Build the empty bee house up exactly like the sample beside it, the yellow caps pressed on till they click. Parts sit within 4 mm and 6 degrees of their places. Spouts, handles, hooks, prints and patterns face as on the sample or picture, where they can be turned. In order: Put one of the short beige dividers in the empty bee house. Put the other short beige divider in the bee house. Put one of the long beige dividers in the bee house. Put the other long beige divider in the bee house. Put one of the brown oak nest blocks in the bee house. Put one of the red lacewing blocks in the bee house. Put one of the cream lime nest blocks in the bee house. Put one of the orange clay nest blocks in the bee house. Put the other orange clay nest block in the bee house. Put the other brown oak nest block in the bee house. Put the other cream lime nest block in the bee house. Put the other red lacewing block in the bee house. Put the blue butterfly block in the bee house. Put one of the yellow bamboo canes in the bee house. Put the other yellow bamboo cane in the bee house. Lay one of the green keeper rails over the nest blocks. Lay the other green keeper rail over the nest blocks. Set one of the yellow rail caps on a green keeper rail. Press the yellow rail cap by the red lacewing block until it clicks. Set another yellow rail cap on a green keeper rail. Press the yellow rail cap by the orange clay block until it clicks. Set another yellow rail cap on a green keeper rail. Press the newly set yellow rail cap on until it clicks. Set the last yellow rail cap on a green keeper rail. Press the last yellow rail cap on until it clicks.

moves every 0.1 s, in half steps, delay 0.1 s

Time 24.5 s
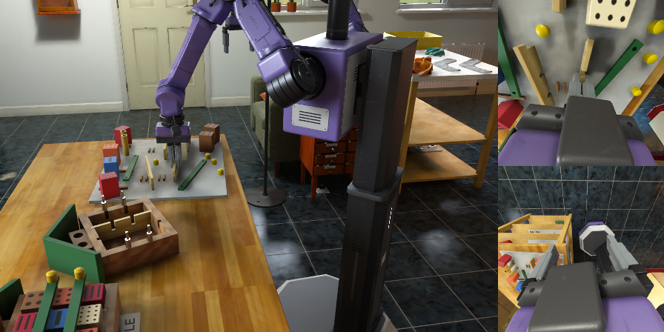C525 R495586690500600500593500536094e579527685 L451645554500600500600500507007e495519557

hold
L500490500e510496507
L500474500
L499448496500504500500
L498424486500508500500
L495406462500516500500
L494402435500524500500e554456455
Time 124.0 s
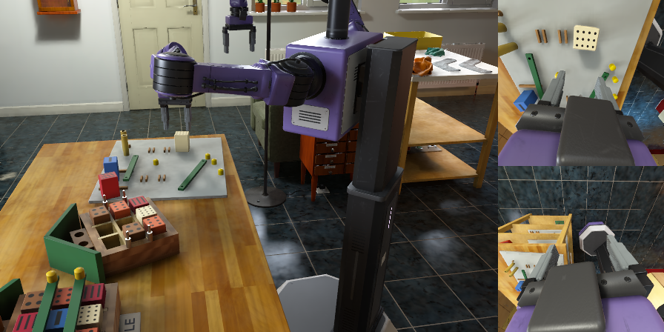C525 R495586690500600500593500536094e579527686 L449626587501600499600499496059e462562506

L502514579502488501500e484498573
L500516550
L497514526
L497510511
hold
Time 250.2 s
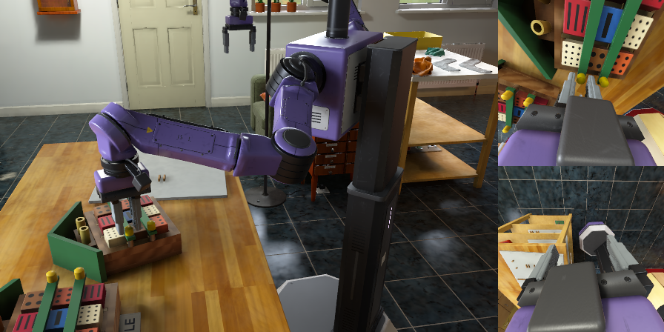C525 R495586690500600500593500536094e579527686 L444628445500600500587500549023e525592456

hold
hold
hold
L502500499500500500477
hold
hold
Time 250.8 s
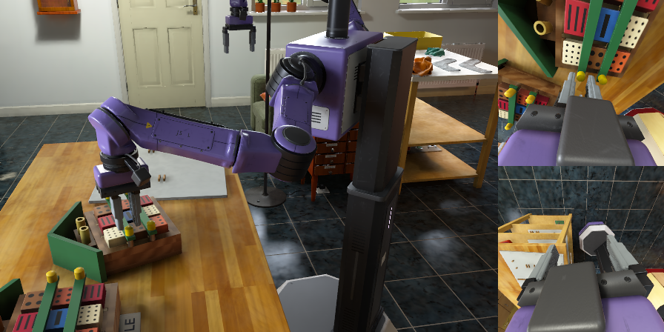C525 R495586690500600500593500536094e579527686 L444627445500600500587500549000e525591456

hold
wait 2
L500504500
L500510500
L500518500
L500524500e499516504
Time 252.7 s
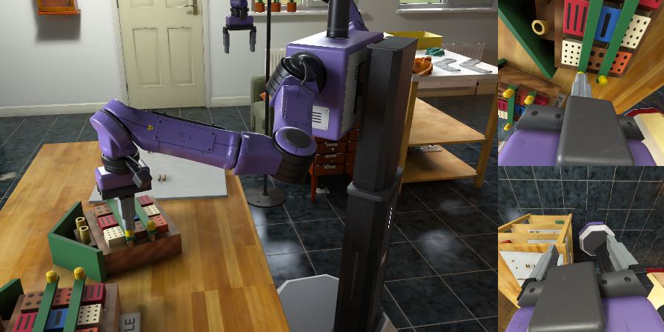C525 R495586690500600500593500536094e579527686 L444627445500600500587500549018e525592456

L499386519500500500540
L501384546500500500540
L497396570500500500536
L492422596e482448497
L490446611e479462500
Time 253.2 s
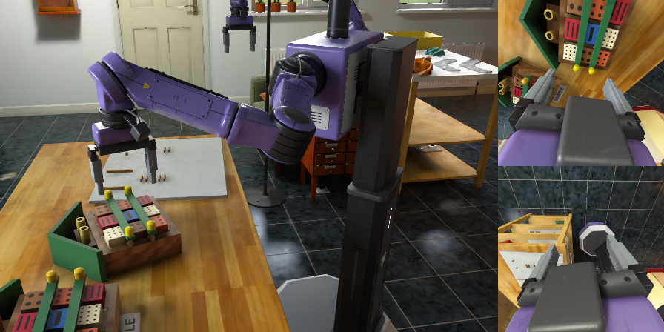C525 R495586690500600500593500536094e579527686 L444605455499600500587501549094e523579454

L492468625e471468502
L494480631e470474503
L495492635e462480507
L492498633
L492502633
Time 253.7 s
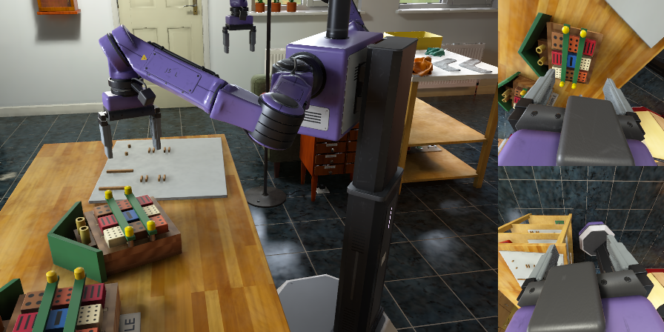C525 R495586690500600500593500536094e579527686 L442600482500600499587501549094e516573455

L492502631
L492500633
L492500631
L493500627
L492500617
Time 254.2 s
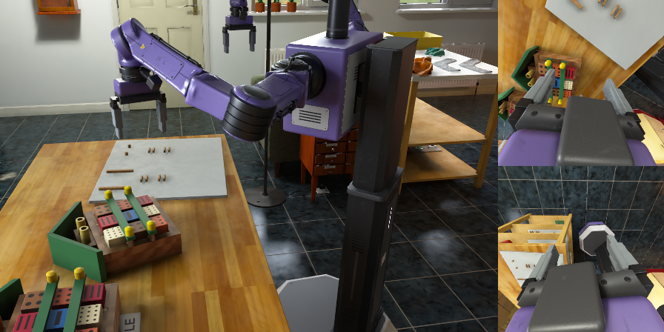C525 R495586690500600500593500536094e579527686 L440600510500600499587501549094e502571459

L495500599
L496500580
L498500557
L498500538
L499500519
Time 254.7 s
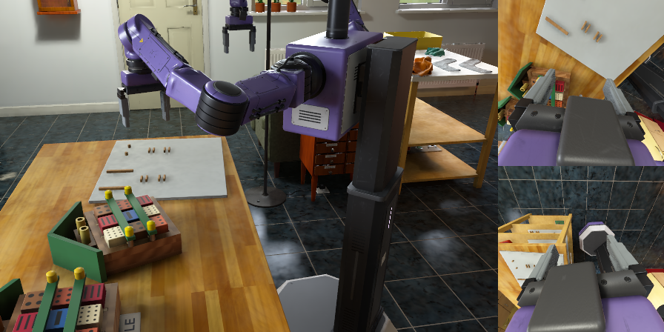C525 R495586690500600500593500536094e579527686 L439600526500600499587500549094e490571465

hold
hold
hold
hold
hold
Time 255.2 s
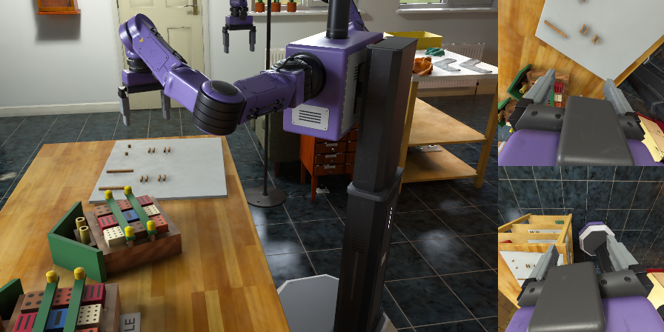C525 R495586690500600500593500536094e579527686 L439600527500600500587500549094e490571466

hold
hold
hold
hold
hold
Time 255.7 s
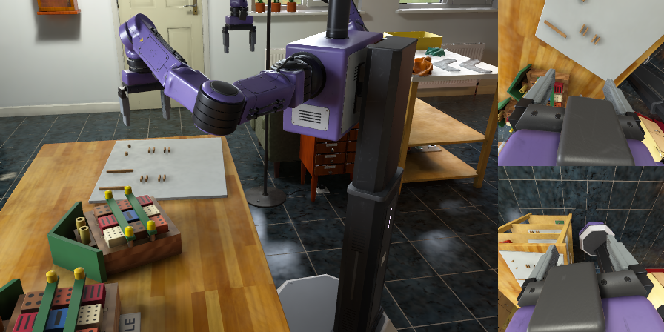C525 R495586690500600500593500536094e579527686 L439600527500600500587500549094e490571466

done
